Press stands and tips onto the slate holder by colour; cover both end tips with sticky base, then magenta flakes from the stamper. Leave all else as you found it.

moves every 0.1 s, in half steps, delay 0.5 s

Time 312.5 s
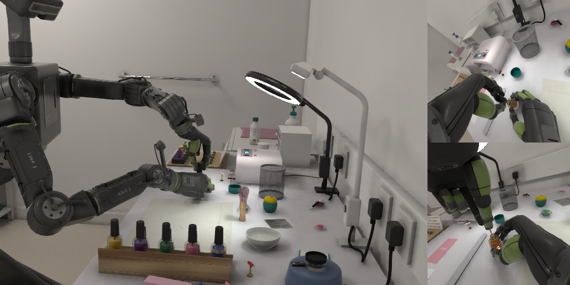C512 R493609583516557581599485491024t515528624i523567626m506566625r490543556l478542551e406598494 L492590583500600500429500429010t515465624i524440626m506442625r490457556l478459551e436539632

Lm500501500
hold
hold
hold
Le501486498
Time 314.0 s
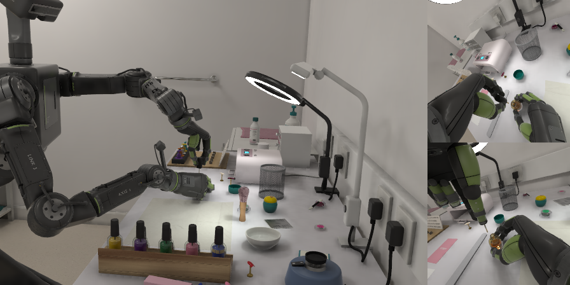C512 R493609583516557581599486491024t515528624i523567626m506566625r490543556l478542551e406599494 L491587586502600500428502431009t515465624i523440626m506442625r490457556l478459551e436532637

L473492600506520483500m500503499
L473492600506520483500t503485495i498513495
L473494600505520485500t503484494
L473494600507520486500t503483494i497514495m500504499
L474496599507520486500i497514495
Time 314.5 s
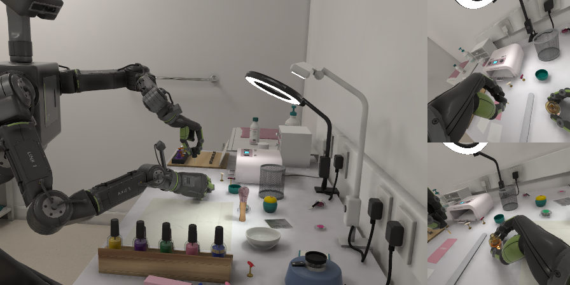C512 R493609583516557581599485491024t515528624i523568626m506566625r490543556l478542551e406598494 L486585611516599504418516445009t515465623i523440626m506442625r490457556l478459551e429528666

L474496599505520485500m500504498e385510575
L478498600505520485500e379508566
L480498601505518485500t503486495i498513495m500502499
L483500603506514487500
L486504602504512491500
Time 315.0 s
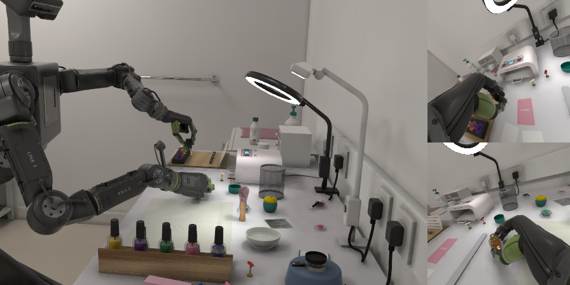C512 R493609583516557581599485491024t514528624i523567626m506566625r490543556l478542551e406598494 L480583638532595504413531462008t515464623i524440625m506442625r490457556l478459551e408530694

L490504602502510492500
L493504601502510492500t503487496i497512496
L493506601504510493500
L494506599504510491500
L494506599503510490500
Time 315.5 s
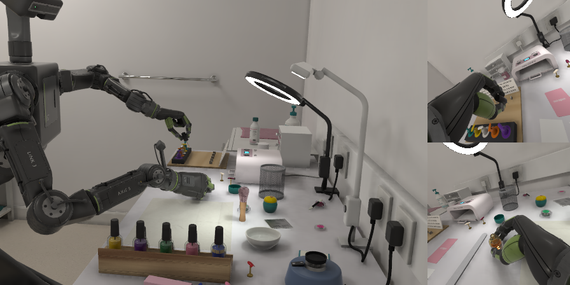C512 R492609583516557580599485491024t514528624i523567626m506566625r490543556l478542551e406598494 L475583665545589503413544479008t515465623i524440626m506442625r490457556l478459551e377533710

L492506594502510492500t503487496m500501500
L491504569503508495500t503488496
L489502541502504496500
L490502529i498511495
L490500526501502498500t503489497i498511496
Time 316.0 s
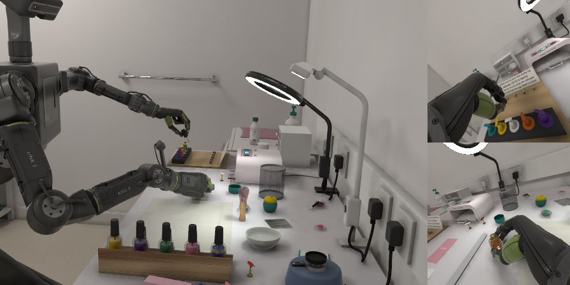C512 R492609583516557580599485491024t514528624i523567626m506566625r490543556l478542551e406598494 L474585693552586500415552489009t514465624i523440626m506442625r490457556l478459551e358535713

L489502519
L490500511t503488496
L493500505t503487496i498512496m501502499
L491502505t503488496
Re501502503 L490500506m500501499
